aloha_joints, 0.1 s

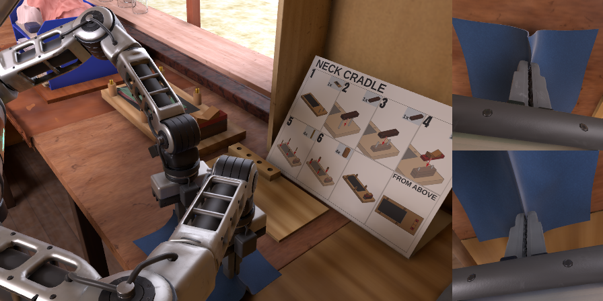R joints 99 54 -103 106 -86 84 -53, 435 -243 932, 0 0 -100, 97 24 0, 2. L joints 114 -8 -118 82 -60 65 172, 398 -90 932, 0 0 -100, 100 8 0, 2. Torso joints 392. Base. Camera 227 -686 1517, 33 76 -56, 92 -40 1
[1.983, -0.137, -2.065, 1.435, -1.041, 1.131, 3.000, 0.02, 1.733, 0.945, -1.792, 1.842, -1.501, 1.460, -0.930, 0.02, 0.392, 0.000, 0.000, 0.000]

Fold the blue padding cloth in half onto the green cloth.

[2.005, -0.127, -2.047, 1.435, -1.025, 1.157, 2.993, 0.04, 1.753, 0.946, -1.778, 1.842, -1.481, 1.488, -0.932, 0.04, 0.392, 0.000, 0.000, 0.000]
